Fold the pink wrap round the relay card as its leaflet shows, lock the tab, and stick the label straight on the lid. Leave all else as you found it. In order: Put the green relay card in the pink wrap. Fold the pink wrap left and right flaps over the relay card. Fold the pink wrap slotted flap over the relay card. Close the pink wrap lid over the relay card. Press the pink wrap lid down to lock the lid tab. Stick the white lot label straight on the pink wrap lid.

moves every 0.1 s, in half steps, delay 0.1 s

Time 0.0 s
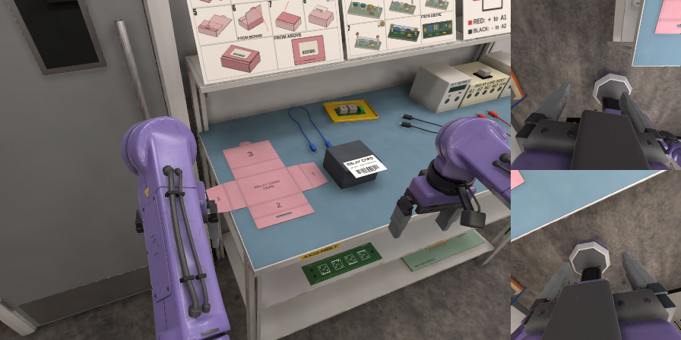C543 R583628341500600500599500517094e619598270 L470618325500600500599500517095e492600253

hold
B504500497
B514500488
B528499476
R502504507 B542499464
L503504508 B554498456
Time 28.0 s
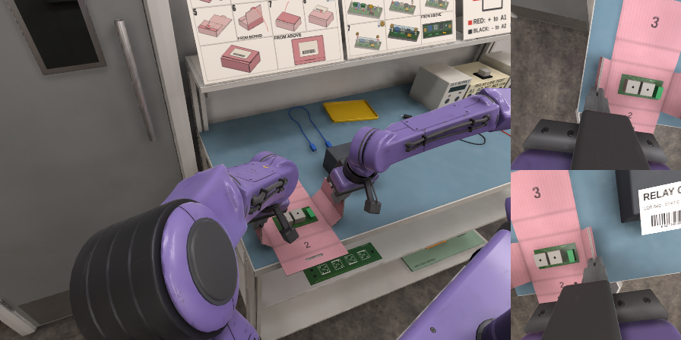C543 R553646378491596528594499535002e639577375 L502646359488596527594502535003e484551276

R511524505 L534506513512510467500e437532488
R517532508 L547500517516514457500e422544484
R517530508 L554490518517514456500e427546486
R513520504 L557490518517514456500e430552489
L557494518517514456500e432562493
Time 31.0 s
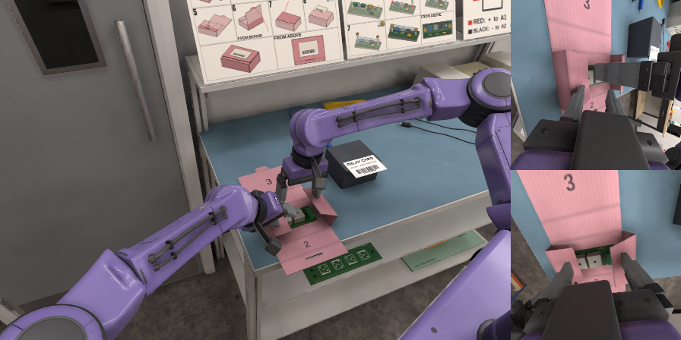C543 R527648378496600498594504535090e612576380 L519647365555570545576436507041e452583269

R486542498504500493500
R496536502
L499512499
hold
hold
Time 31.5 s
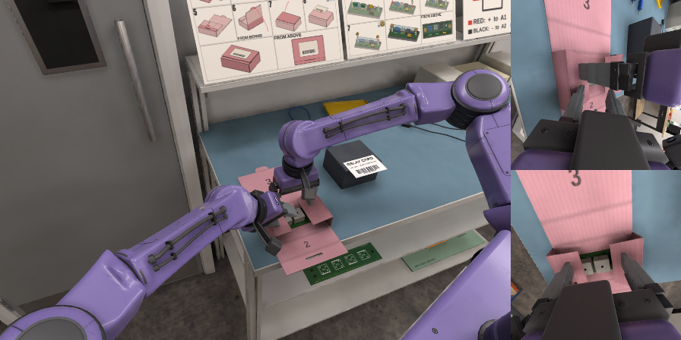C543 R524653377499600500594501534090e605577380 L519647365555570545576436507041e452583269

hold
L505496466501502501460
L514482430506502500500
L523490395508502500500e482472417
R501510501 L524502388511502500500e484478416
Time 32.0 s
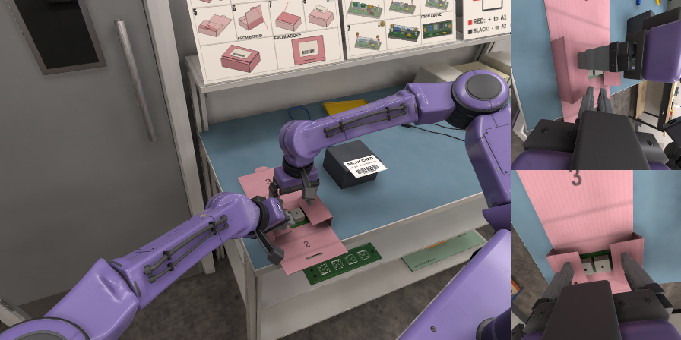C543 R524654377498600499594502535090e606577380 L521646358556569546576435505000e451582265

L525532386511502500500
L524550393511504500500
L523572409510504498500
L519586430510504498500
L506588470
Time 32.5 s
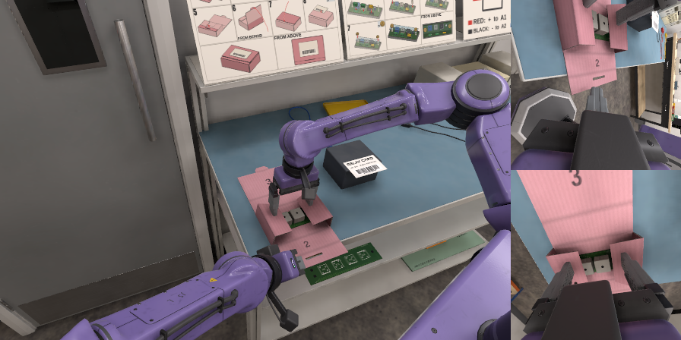C543 R524653377498600500594501535090e606577380 L526654335557564552576435497000e449577250

L494574503
L489542523
L491508521
L492468517
L492438517e471532440
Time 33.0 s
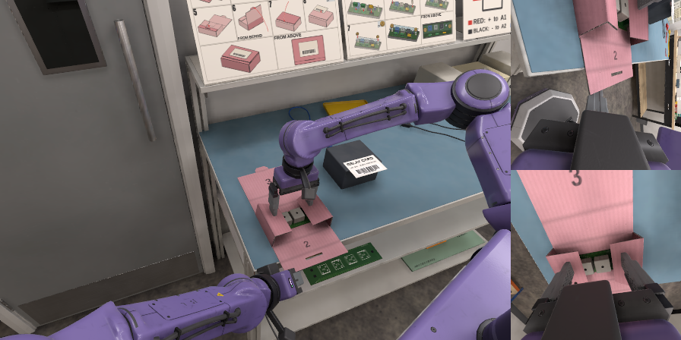C543 R524653377498600500594502535090e606577380 L526665334558563552576435495000e452575259

L487418531e471540440
L481412546499498499500e479536458
L475418564486498495500e484536493
L470430576471498489500e494530530
L470450581461500485500e502528559
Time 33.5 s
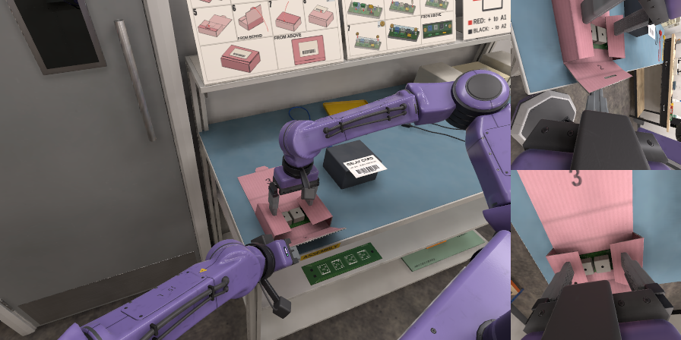C543 R524653377498600500594502534090e606577380 L522649342558565550575434499000e447583250

L472472579459500483500
L478496564459500483500
L483512550460500484500
L488528536473500488500
L492540526484498493500
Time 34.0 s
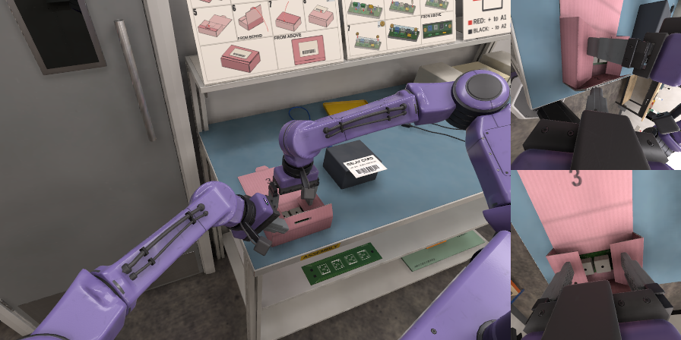C543 R524653378498600501594501534090e606577380 L517645356566570527567428521000e449588264

L495536514
hold
L500514503
hold
hold
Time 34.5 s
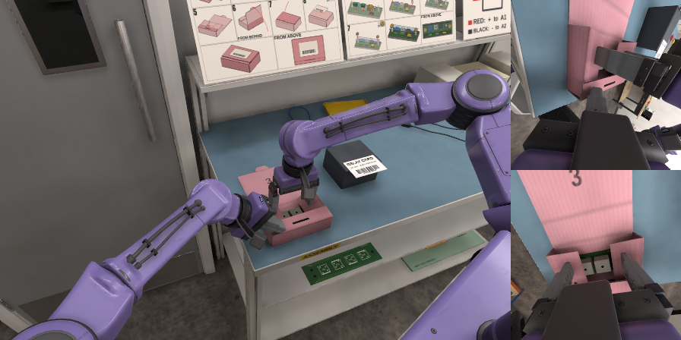C543 R524653378498600501594501534090e606577380 L517648358568569525565428524000e449590268

hold
L509488476
L518472451499498501500
L530480421493498499500e484476441
L530504416489498497500
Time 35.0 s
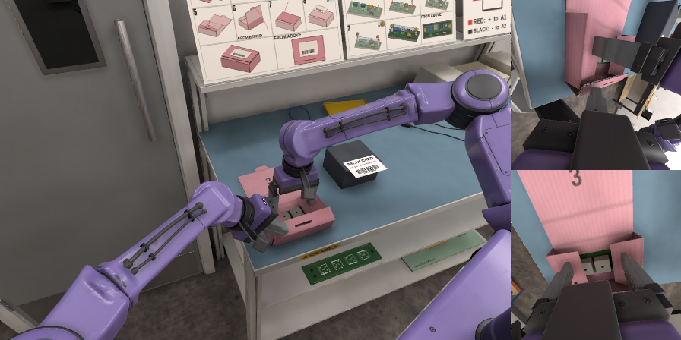C543 R524653378498600500594502534090e606577380 L519645353567569526565428525000e449588265

L518514451484500493500
L499508501484500493500
L483498547
L475496564
L479502557
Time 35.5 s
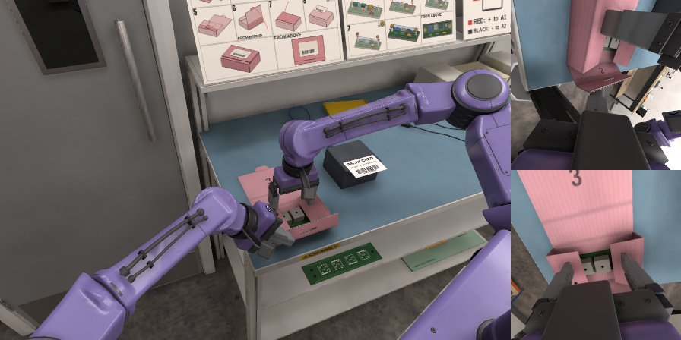C543 R524653378498600500594502534090e606577380 L520646349570569520562428532000e448588263

L485514539
L492526520
L496534507
L499530501499500501500
hold
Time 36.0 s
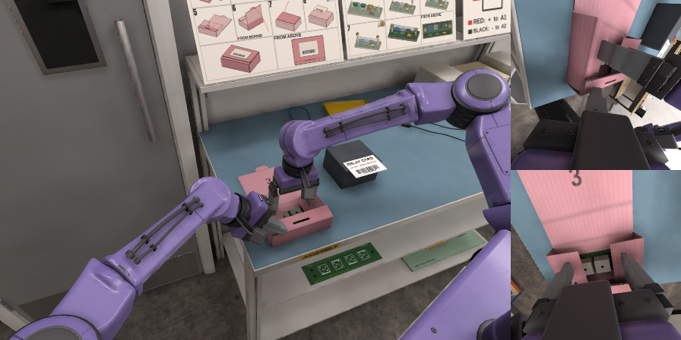C543 R524653378498600500594502534090e606577380 L517648356570568520562428531000e450590269

hold
R491482519503492497476
R476458543506488500500e487496496
R457448575510486501500e474502498
R447464593509486503500
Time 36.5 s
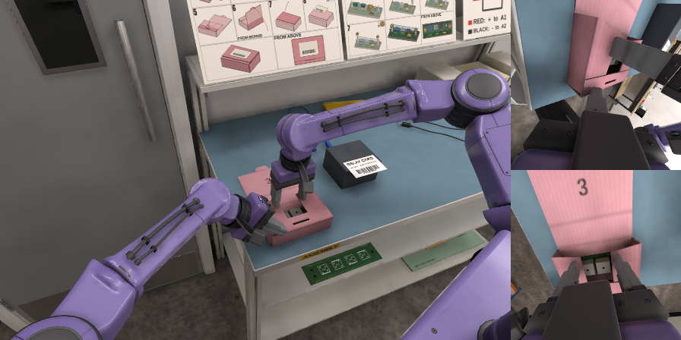C543 R522649381498600502593501538066e605576379 L517649356570568520562428531000e450590269

R442486602510486504500
R439502605510486504500
R439512605511486505500e442540500
R439520605511486505500e438548499
R441528603510486507500e433556498
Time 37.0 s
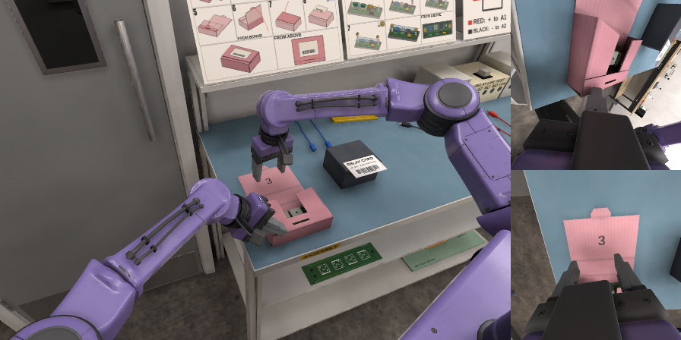C543 R509647403495600509588500548066e594581379 L517648356570568520561428531000e450590269

R440538601510486507500e429558491
R445552593511486505500e430564484
R451562581511486505500e433568481
R469550553510490504500
hold
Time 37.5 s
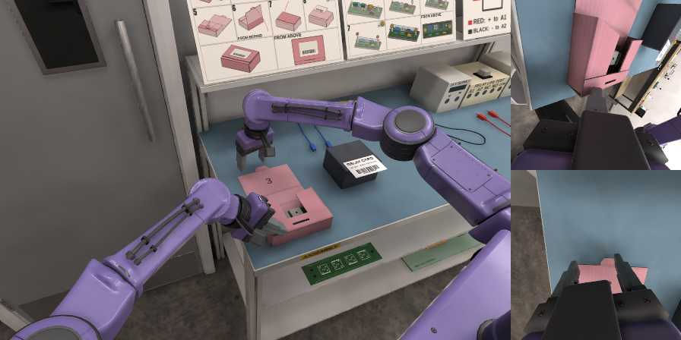C543 R497657422490599514582500557066e578594377 L517648356570568520561428531000e450590269

hold
hold
hold
R497502503
R497510500499498499500
R497520494496492496500
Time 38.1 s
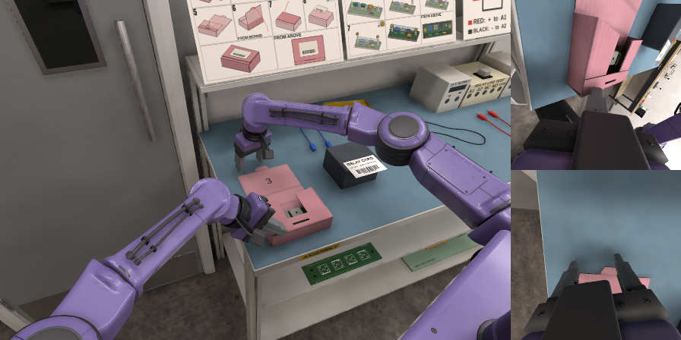C543 R496658424489598516582500558066e576597376 L517648356570568520561428531000e450590269

R498526490494486494500
R498518490496484496500
R498508493497486500500
R500502494499490504500
R500500494496494510500
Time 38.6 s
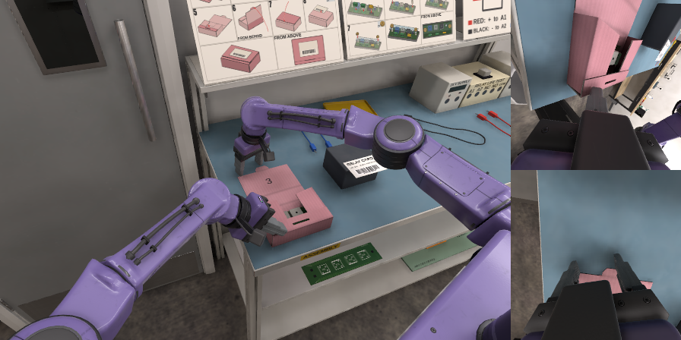C543 R496661423490599513577499564066e575599375 L517649356570568520561428531000e450590269

R500496494493496513500
R500492494491498519500
R500490494489498520500
R501492493489506517500
R503496491489520509500
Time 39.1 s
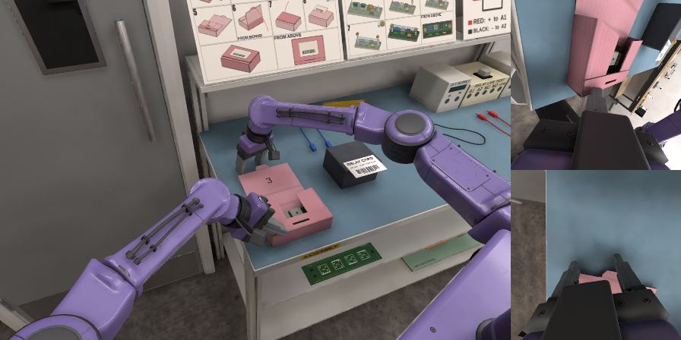C543 R496660423479597510575510565066e582598379 L517649356570568520561428531000e450590269

R504498490492532500500
R504496490493538493500
R505496483495534490500
R506494473501526487500e493482493
R508498466510518490500
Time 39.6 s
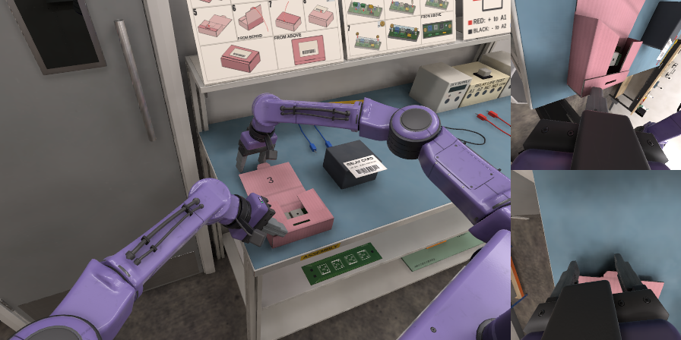C543 R497659423480597510587513548067e583595379 L518649355570568519562428532000e450590269

R506506459518512495500
R506506473521508501500
hold
R499506501500500497500
R495506520490498490500
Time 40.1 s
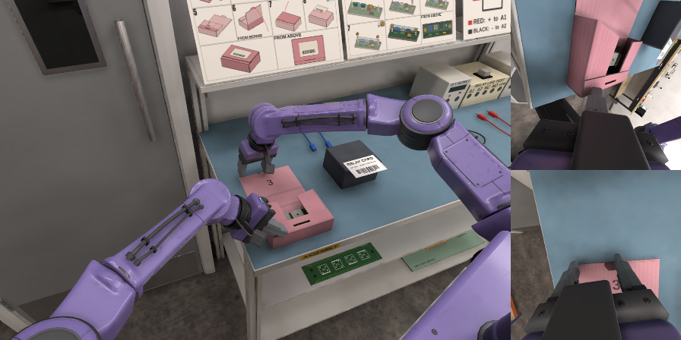C543 R499658416484596524591505542066e586589379 L518649355570568519562428532000e450590269

R491504530484494485500
R488502533483492483500
R491502527485492486500
R495502517491496492500
R497504509
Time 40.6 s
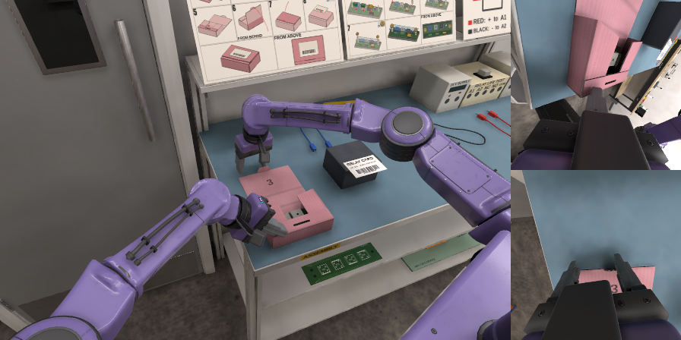C543 R497658421492599514589501546066e576595376 L518649355570568519562428532000e450590269

hold
hold
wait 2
R499502504
R497504506
hold
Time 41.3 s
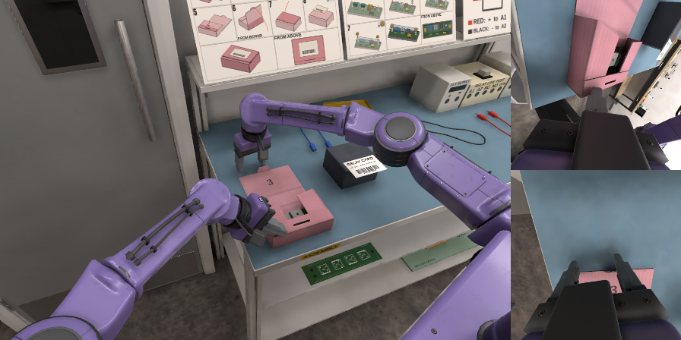C543 R497658422493599513589500546066e574597374 L517649355570568519562428531000e450590269

R497506506
hold
hold
hold
R504516498496498496500
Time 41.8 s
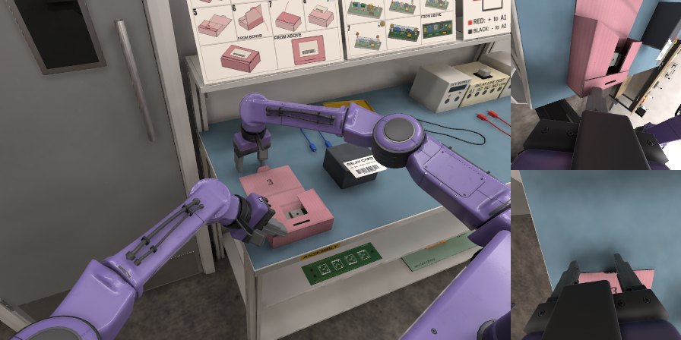C543 R497658422493599513589500546066e573597374 L517649355570568519562428531000e450590269

R510526495493496496500
R510528493493492496500
R506514494496490499500
R501504496499490501500
R498502496497494506500
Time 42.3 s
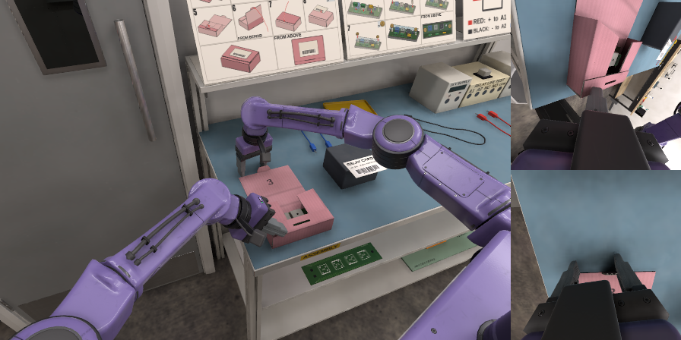C543 R499662421495599509587500550066e574599375 L517649355570568519562428531000e450590269

R500498497495498511500
R501496496492500517500
R501494496489502523500
R503488491485506527500e563498529
R505470486485516522500
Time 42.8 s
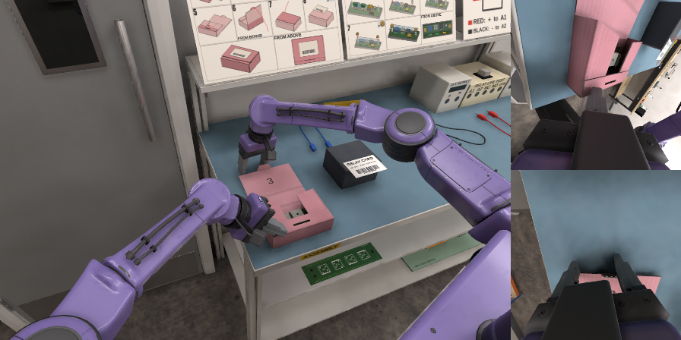C543 R499660421483598506586512549066e580597378 L517649355570568519561428531000e450590269

R509450479486522512500
R515424467487522507500
R517410456483518509500
R521410434476510508500e555458506
R523424412470504502500e547468503
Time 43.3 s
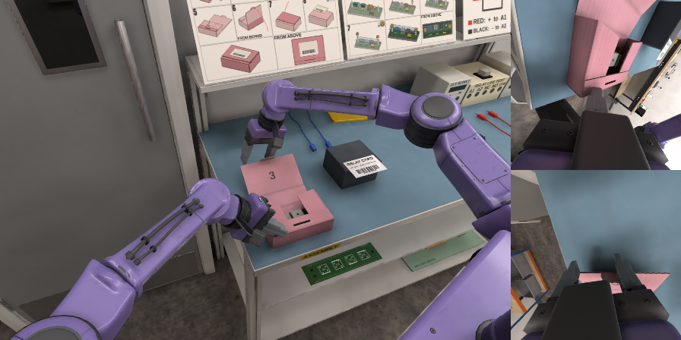C543 R502646416473596500591526534066e592590381 L518649355571568519561428531000e450590269

R524450393466496495500e537478502
R521482388467490491500e527488501
R512538418479482494500e512516508
R500582456491476497500
R495582487500480500500
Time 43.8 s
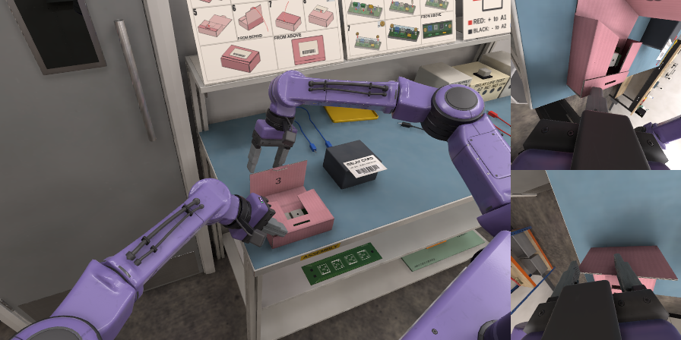C543 R506641395476595480589530534066e600585382 L517649355570568519562428531000e450590269

R494546500
hold
hold
hold
R499538507
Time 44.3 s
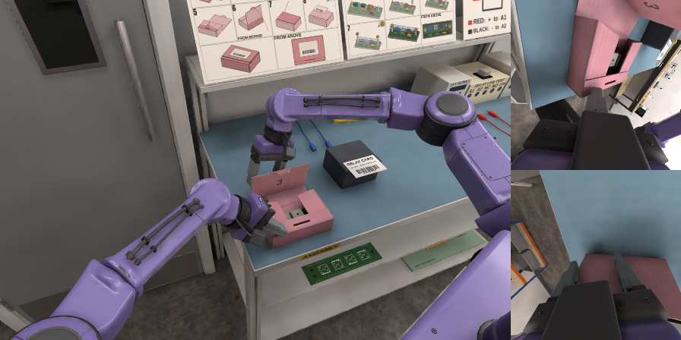C543 R506649395477595480587530540066e599590383 L517649355570568519562428531000e450590269

R497566511
R500568508499504499500
R501536501496512499500
R503504494
R504488493
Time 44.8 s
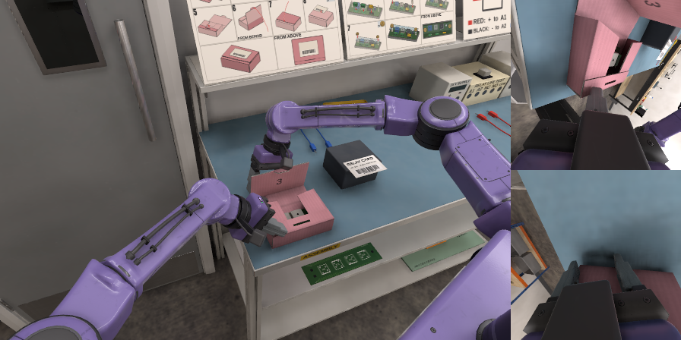C543 R506658396476595479589530536066e598593384 L517649355570568519561428532000e450590269

R504478487501490499500e508496500
R505472477504478501500e511492500
R508470469510468504500e518492501
R510474463514462508500
R512482461517460511500
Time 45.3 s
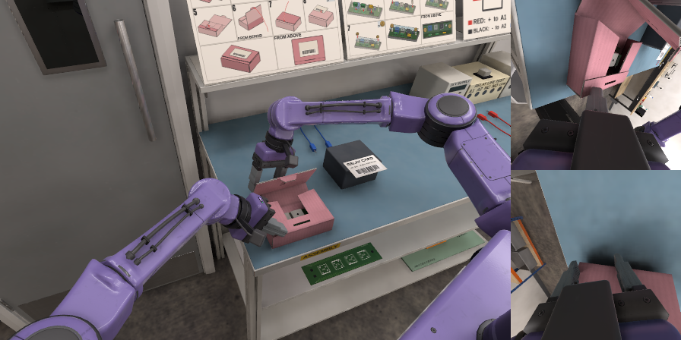C543 R507652392476595481584530546066e601591384 L517649355570568519561428532000e450590269

R513488460517460514500
R512494461517460517500
R510500466515460519500
R508502469513462524500
R505502474512464522500
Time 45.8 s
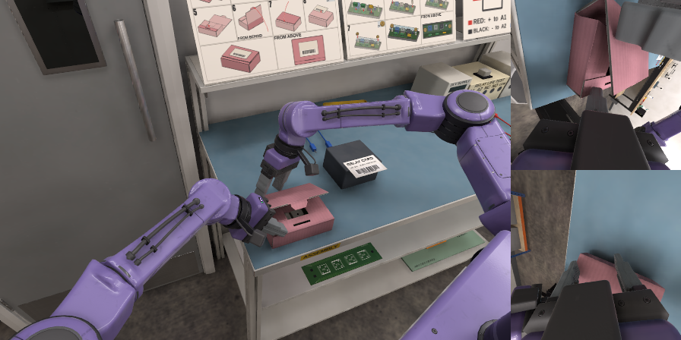C543 R509648384469594487562531572066e609590385 L518649355570568519562428531000e450590269

R504500484509476517500
R503500494504486507500
R500502500
hold
hold
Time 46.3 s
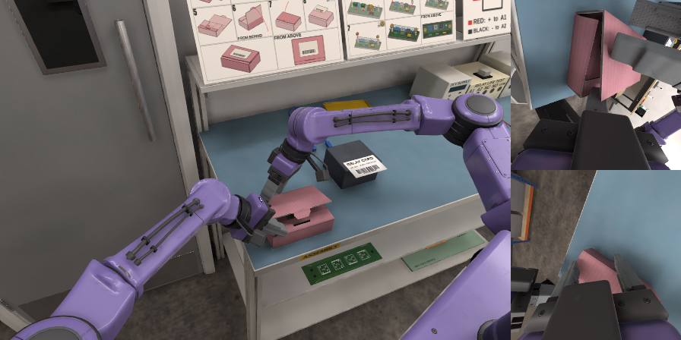C543 R510648381462592486548532581066e614592385 L518649355570568519562428531000e450590269

R494508506503498491500e483502500
R492512509507498484500
R492514506508496483500
R494512503507498484500
R497510497507498484500
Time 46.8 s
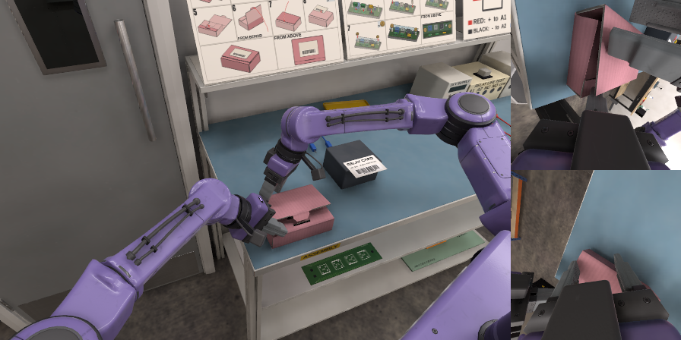C543 R509649382469595489549526583066e610591385 L518649355570568520562428531000e450590269

R498510496508498483500
R498514493507498484500
R498516493505500486500
R498514496
R497514497503500494500
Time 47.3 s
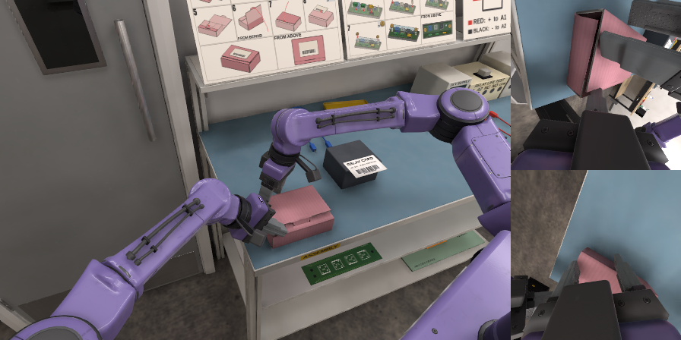C543 R510650381480598493551517585065e604588384 L517649356570569520562428531000e450590269

hold
hold
hold
hold
L500506497
L500492492e497494489
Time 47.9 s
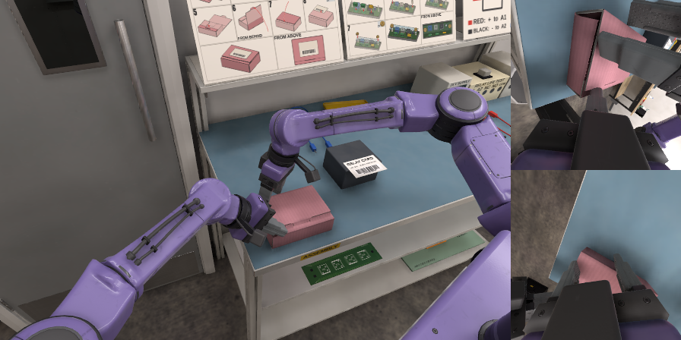C543 R510650381481598493551516585065e603587384 L517649355570569520562428531000e450590269

R499514499 L488472481e492490473
L477456472
L475462477
L486482489
R497516500
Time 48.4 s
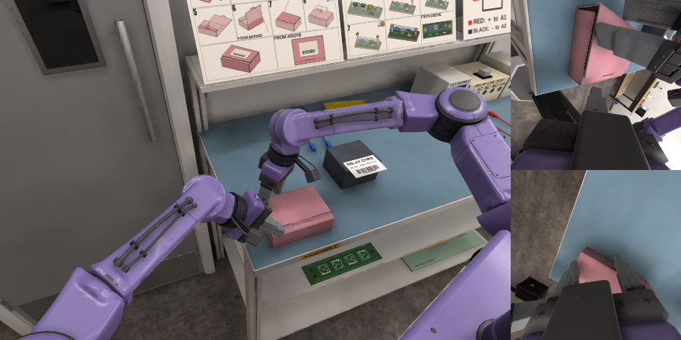C543 R510650381481598493551516585065e603588384 L515643352570569520562428532000e448588264

hold
hold
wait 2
L496502502
hold
hold
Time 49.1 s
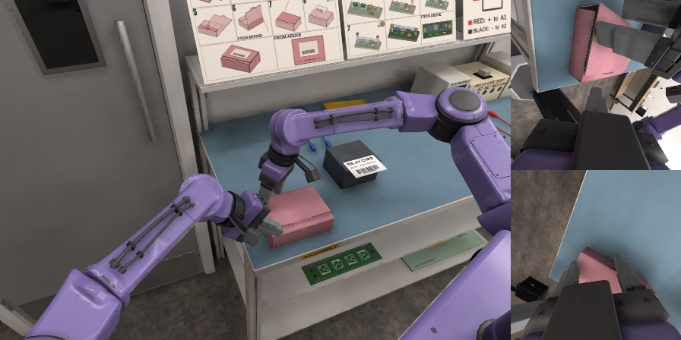C543 R510650381481598492550516585066e603588384 L514642351570569519562429532000e448588263

L505516524503502497500
L514528541506504494500
L514540541506504494500
L508538521
L500526506
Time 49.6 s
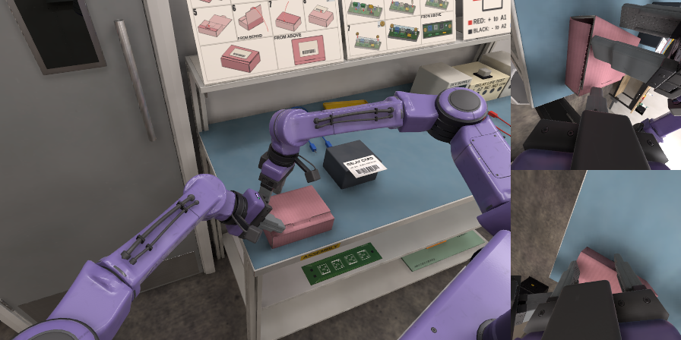C543 R510650381481598492550517585066e603588384 L516647357572567519561426529000e449591268

L497518500
L497514503
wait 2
R499488501 L497500503
R503464503500502500500 L497488500
R524438506493508507500e544484500 L489468495
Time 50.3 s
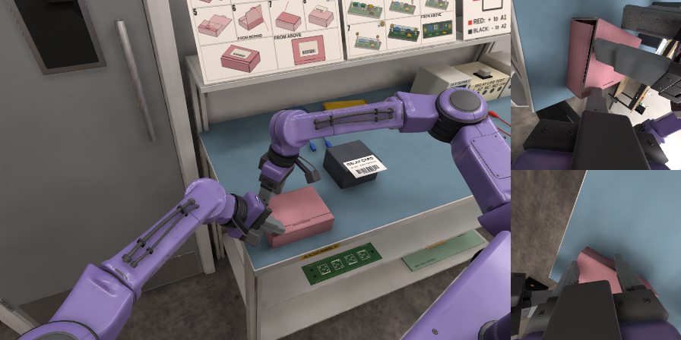C543 R510650380481598493551516585066e603588383 L516648356572566520561425528000e449592269

R554424513486514515500e585494503 L480452486500498503500
R584432519479518519500 L467458497500500517500
R601446524477520522500 L461478512502500532500
R608462528475520523500 L451496528503500544500
R611470531475520523500 L447502533503498547500e529450522
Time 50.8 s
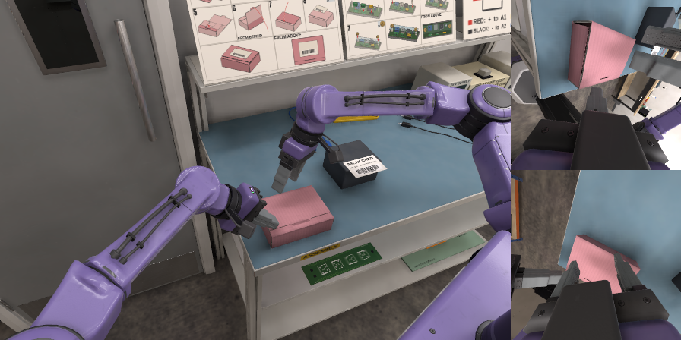C543 R521637383471594486556529577066e621587383 L511641356566572520566431528000e450586266

R613476529475520520500 L447500533501498548500e532452525
R614478528475520520500 L450498530503498547500
R614482528475520520500 L464496521502500532500
R614486531475520523500 L482500510500500517500
R613490532477520522500 L494500503
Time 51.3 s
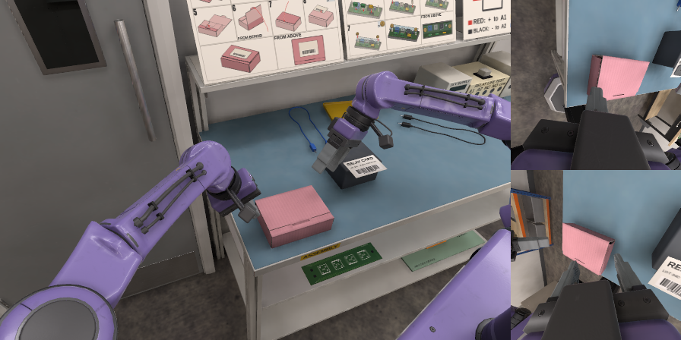C543 R546631390452584475560552561066e651596376 L500641363539589522585456528000e456576271

R613492532477520522500
R614496534475520520500
R614500534474520522500
R614506534475520523500
R613512535477520522500
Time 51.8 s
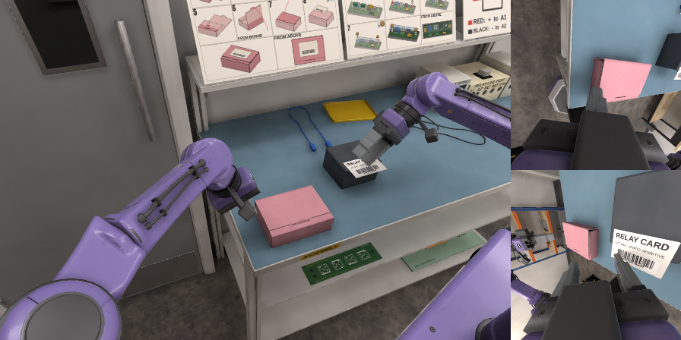C543 R571629397434569470557572540066e670608360 L500641363537590522586458528000e457575271

R611522537477520522500e538530437
R604528535476518519500
R573524525483512515500
R536514512
R507504504499502501500
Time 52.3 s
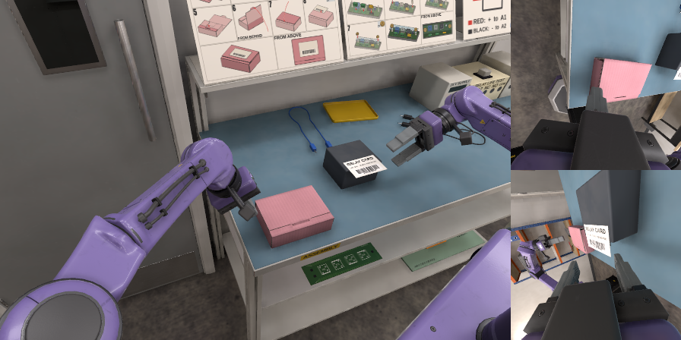C543 R594633405420552470549585519066e677615348 L500640363537590522586458528000e457575271

hold
hold
hold
hold
R500498497 L501500499
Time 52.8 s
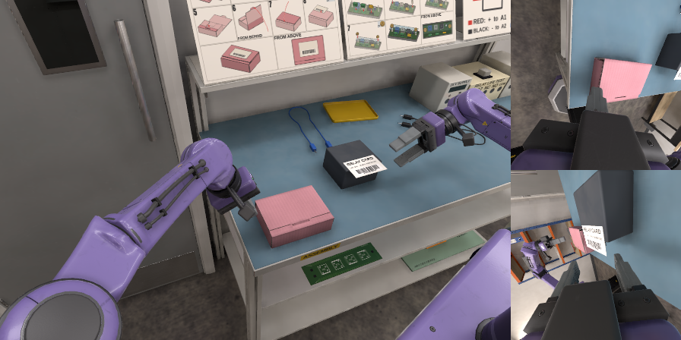C543 R595634405420552470548586518066e678615347 L500641363537590522586458528000e457575272

R501498496 L503498497
R501498496
hold
hold
hold
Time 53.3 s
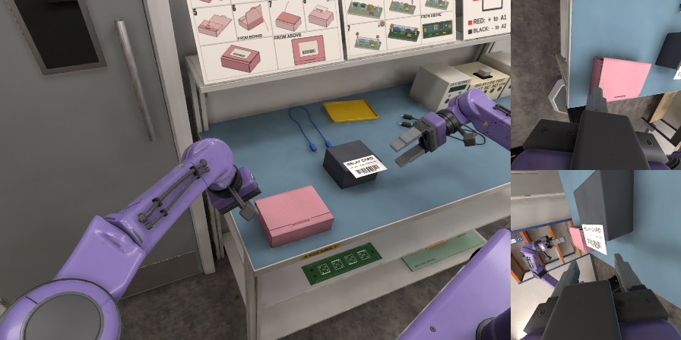C543 R595634405420552470548586518066e678615347 L500640363537590522586458528000e457575271

R494514497493502516460
R491528495490504531460
R490540493484506543466
R487540493486506544500
R474532489484504546500
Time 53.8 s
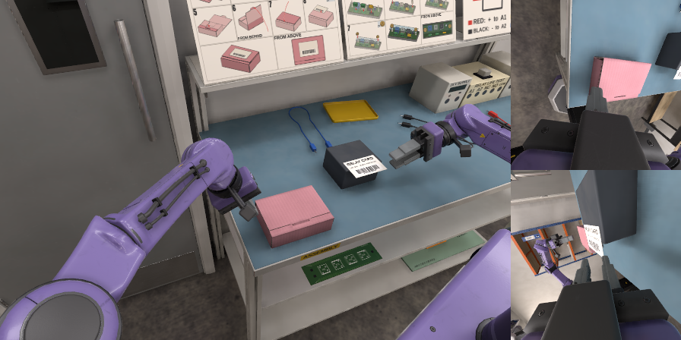C543 R593638404411534469533594511024e679617345 L500640363537590522586458528000e457575271

R461524485486502541500
R466514487489502529500
R481506493
hold
R500500500501500501500
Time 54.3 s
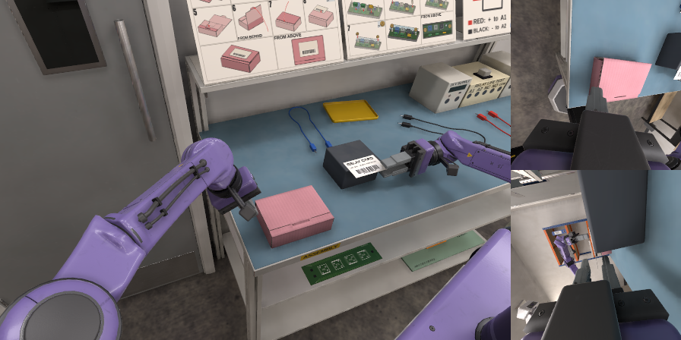C543 R588643402405511469510599503024e678619346 L500640363537590522586458528000e457575271

R500500500
hold
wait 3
R499498499
hold
L500500500
